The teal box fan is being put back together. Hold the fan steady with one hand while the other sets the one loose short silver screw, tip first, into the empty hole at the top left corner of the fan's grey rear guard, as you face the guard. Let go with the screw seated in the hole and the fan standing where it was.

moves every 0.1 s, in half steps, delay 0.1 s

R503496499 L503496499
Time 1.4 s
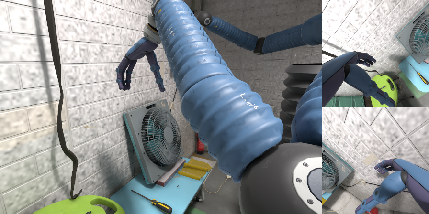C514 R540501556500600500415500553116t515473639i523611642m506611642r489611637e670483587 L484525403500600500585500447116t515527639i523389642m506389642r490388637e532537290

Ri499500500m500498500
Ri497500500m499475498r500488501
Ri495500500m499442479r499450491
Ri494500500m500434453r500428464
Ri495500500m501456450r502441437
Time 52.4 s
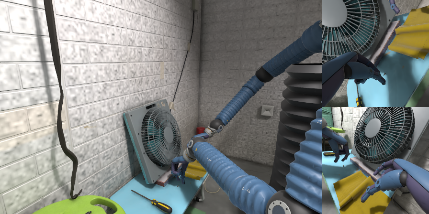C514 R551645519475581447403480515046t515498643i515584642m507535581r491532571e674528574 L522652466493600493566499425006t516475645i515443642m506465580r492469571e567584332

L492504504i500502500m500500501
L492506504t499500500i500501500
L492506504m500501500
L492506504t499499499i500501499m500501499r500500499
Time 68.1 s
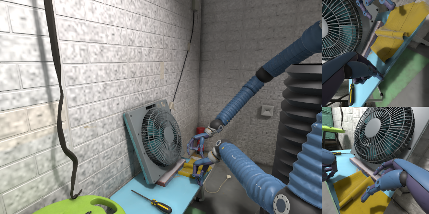C514 R551645519475581447403480515046t515498643i515584642m507535581r491532571e674528574 L548659470484596479580500440000t516464644i515451642m506466579r491469568e579590344

L499490497
L501492498
hold
L500496500
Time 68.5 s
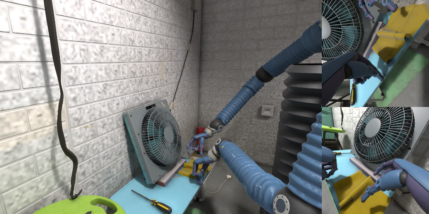C514 R551645519475581447403480515046t515498643i515584642m507535581r491532571e674528574 L548658470484596479580500440000t516464644i515451642m506466579r491469568e578590344

hold
L500496500499498502500
L504498499500496513500t499500500i500499500r500500501
L508498501501496523500t499505500i500496500m501500500r500500502
L512500502503494530500t499508501i500495500m500500501
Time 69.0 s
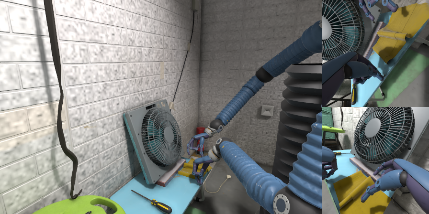C514 R551645519475581447403480515046t515498643i515584642m507535581r491532571e674528574 L548657471481596478581503441000t516464644i515450642m506466579r491469568e579591344

L511502504502492532500m500500501
L511504504502492534500t498505500i500497500e520508523
L510504503501494536500e515506524
L510502503502494532500e515506524
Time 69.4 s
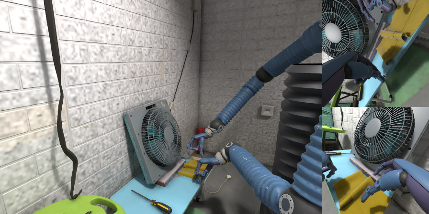C514 R551645519475581447403480515046t515498643i515584642m507535581r491532571e674528574 L549658471461589478581522445000t517470644i515446642m506467581r491469570e584592347

L510502503502494526500
L506500500501496517500
hold
hold
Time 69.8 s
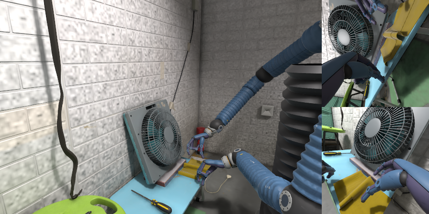C514 R551645519475581447403480515046t515498643i515584642m507535581r491532571e674528574 L550658472445581477577538448000t517470644i515445642m506466581r491469570e587594351

hold
L498502499503498499500
L498504499503494497500
L499506497503492497500
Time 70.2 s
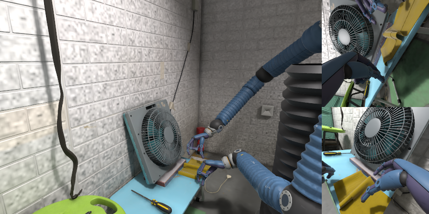C514 R551645519475581447403480515046t515498643i515584642m507535581r491532571e674528574 L550659472446581477578538450000t517470644i515445642m506466581r491469570e588594351

L499504497503492497500
L498504499503494497500
L498504499
L498504499500498500500m499499500
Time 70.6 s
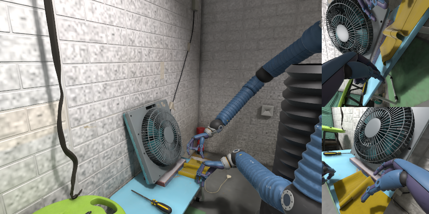C514 R551645519475581447403480515046t515498643i515584642m507535581r491532571e674528574 L550661472449583476581537455000t517470644i515445642m506466581r491469570e589594353

L498502499500498500500
hold
L500498500
hold
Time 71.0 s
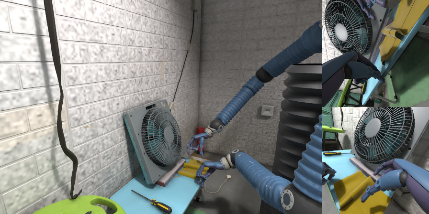C514 R551645519475581447403480515046t515498643i515584642m507535581r491532571e674528574 L549662472449583476581537455000t516470644i515445642m505466581r491469570e590594353

hold
hold
L503498499503498503500
L503498499508498509500
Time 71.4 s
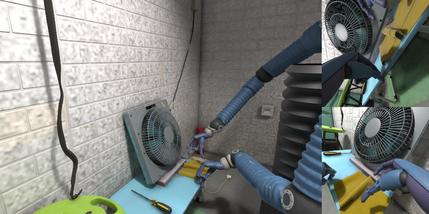C514 R551645519475581447403480515046t515498643i515584642m507535581r491532571e674528574 L549662472449582476581537455000t516470644i515445642m505466581r491469570e590594354

L503498499509498511500
L503498497508496509500
L503498499504498506500
hold
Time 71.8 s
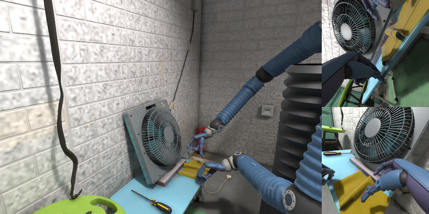C514 R551645519475581447403480515046t515498643i515584642m507535581r491532571e674528574 L550662472444580479580545460000t516470644i515445642m505466581r491469570e591595354

Lm499499500
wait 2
L499496497i501500500
Lt499502500m499500500
L499498497
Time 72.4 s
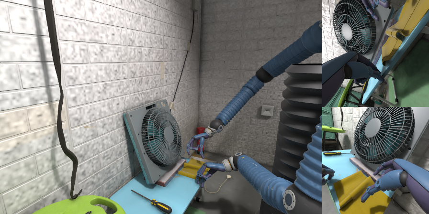C514 R551645519475581447403480515046t515498643i515584642m507535581r491532571e674528574 L549662472443580479579546459000t516470644i516445642m505466581r491469570e591595354

hold
hold
hold
L501496498503498503500i501500500
L503496499507496504500
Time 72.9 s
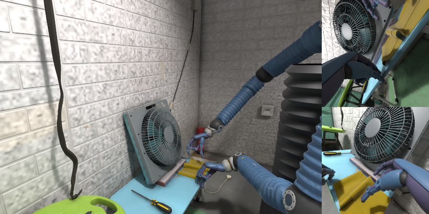C514 R551645519475581447403480515046t515498643i515584642m507535581r491532571e674528574 L549662472443580479579546459000t516471644i517445642m504466581r491469570e591595353

L503496499507494504500i499500500
L501498498506494506500i499500500
L501498498506494506500
L501498496506496506500
